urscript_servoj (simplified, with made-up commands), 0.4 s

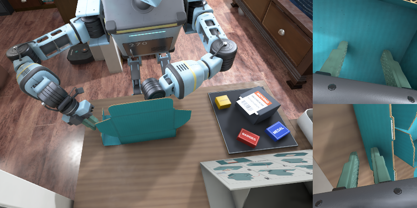R joints 122 63 -84 104 103 -70 41, 547 -265 58, 15 43 -89, 0 90 43, 21. L joints 125 8 -91 80 -91 88 -108, 545 -15 15, 0 0 -100, -1 100 0, 55. Torso joints 253. Base. Camera 965 -24 708, -60 2 -80, 13 99 -7
right: servoj([2.1312, 1.0947, -1.4641, 1.8186, 1.7914, -1.2160, 0.7151])
right: rq_move(207)
left: servoj([2.1836, 0.1377, -1.5936, 1.3947, -1.5868, 1.5418, -1.8789])
left: rq_move(127)
set_torso([0.253])
set_base([0.000, 0.000, 0.0000])

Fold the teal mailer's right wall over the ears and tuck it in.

right: servoj([2.1398, 1.0742, -1.4597, 2.0109, 1.5080, -1.0269, 1.0407])
right: rq_move(94)
left: servoj([2.1636, 0.1318, -1.6114, 1.3830, -1.6002, 1.5272, -1.8846])
left: rq_move(126)
set_base([0.000, 0.000, -0.0001])
